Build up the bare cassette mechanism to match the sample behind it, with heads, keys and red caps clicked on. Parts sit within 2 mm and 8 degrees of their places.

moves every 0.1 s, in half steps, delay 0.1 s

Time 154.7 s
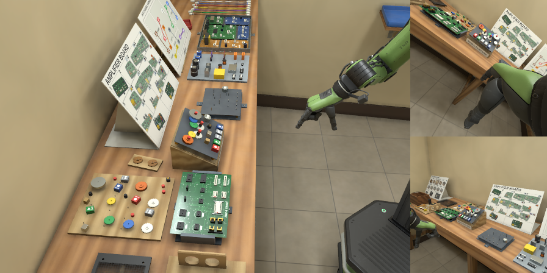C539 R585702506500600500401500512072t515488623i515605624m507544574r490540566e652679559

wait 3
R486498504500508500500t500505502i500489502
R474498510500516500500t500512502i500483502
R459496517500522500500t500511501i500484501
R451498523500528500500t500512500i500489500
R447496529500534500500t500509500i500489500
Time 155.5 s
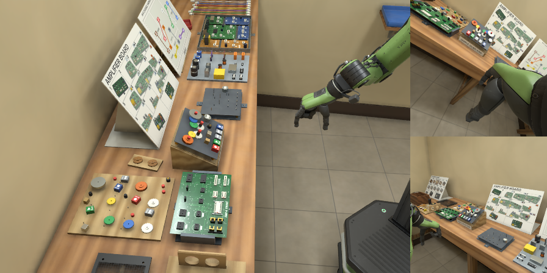C539 R579701508500600499403500523052t515499625i515588626m507544574r490540566e648679558

R444496532500536500500t500511500i500488500
R444496537500536500500t500511500i500489500
R447498538500538500500t500510500i500488500
R450498539500538500500t500510500i500494500
R451496541500538500500t500509500i500494500
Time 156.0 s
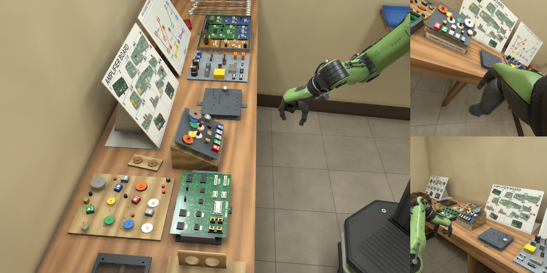C539 R564701518500600499417501556026t515516625i515570626m507544574r490540566e634676555

R451496542502536499500t500510500i500496500
R453498542500536500500t500502499i500495499
R454498543501538502500t501516496i502481495m500500498r500501498
R454498543501538502500t500502500i500498500m499500500r500500499
R453498546500538500500t501514497i502488497m500500499r500500498
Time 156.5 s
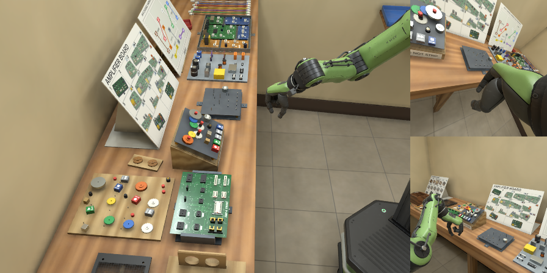C539 R552701528500600499440500580005t516530623i516557623m506544573r490541565e624672552

R452498549502536499500t499497501i499510502m500500501r500500501
R448498555502536499500t499497501m500500501r500500501
R446498560501536502500t499494502
R442500569501536502500
R438500580501532502500
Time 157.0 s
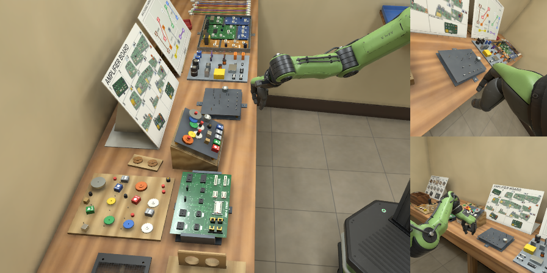C539 R540701541500600500466500594012t515528624i516566625m506544574r490540566e615667549

R439498586500524500500
R443498586500516500500
R456498576501508502500
R468500564501504502500
R479500550501502502500
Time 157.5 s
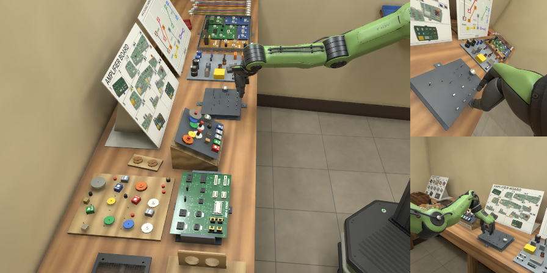C539 R525701563500600499483501599013t515527624i515566625m506544574r490540566e603655548

R487498535
R495498518
hold
R500500500
hold
hold
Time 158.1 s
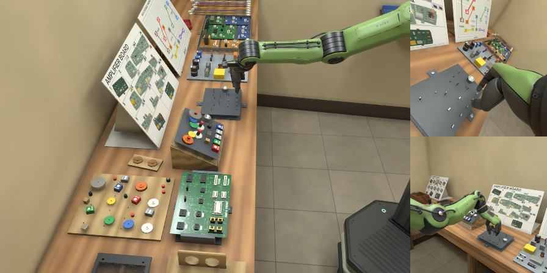C539 R523701567500600500484500599013t515527624i515566625m506544574r490540566e602653549

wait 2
R502494481500494500500t500501500i499499500
R501490460500486500500
R500490443500476500500
R498490435500470500500
R498492428500464500500
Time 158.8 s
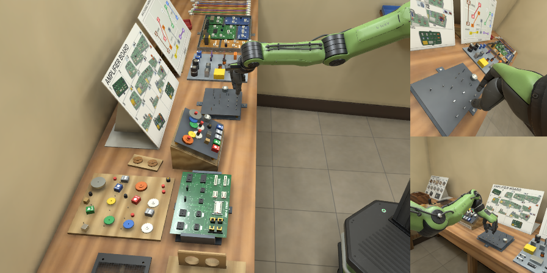C539 R523699559500600500472500596012t515528624i515565625m506544574r490540566e604657548

R499494426500462500500
R498496424500460500500
R498496424500460500500
R498496424500458500500
R498496424500460500500
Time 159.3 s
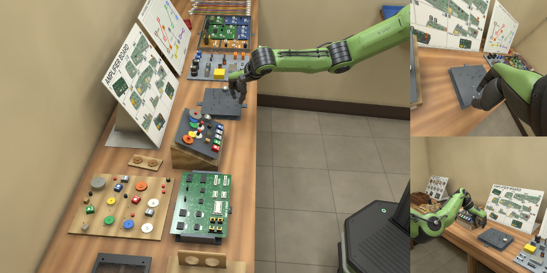C539 R523697540500600500441500581012t515528624i515565625m506544574r490540566e608662545

R497498422499460498500
R498498419499460498500
R497498418500460500500
R498500415498460501500
R496498411498460501500
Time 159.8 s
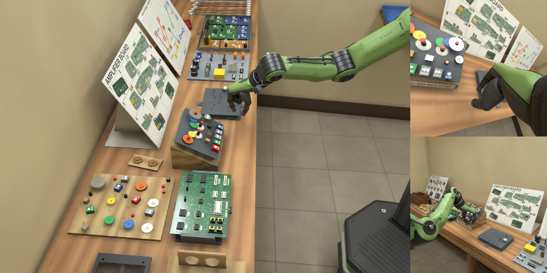C539 R522697522500600500418500557012t515528624i515565625m506544574r490540566e609666539

R497498409500458500500
R497500404500458500500
R498502402500460500500
R498500397498460501500
R499500394498460501500
